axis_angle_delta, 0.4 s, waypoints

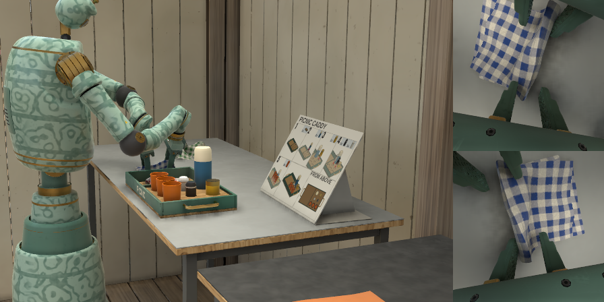R 435 -74 35, -12 36 -92, 2 93 36, 33. L 340 -87 34, 18 37 -91, 9 -93 -36, 33. Base. Camera -256 -2447 556, 36 91 -19, 93 -37 0

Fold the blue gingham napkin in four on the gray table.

right position: 0.1 -2.6 1.4; rotation: -0.99 -0.02 0.13 11.0
left position: 0.0 -1.5 1.4; rotation: -0.98 -0.01 -0.20 11.1
base: 0.0 0.0 0.0
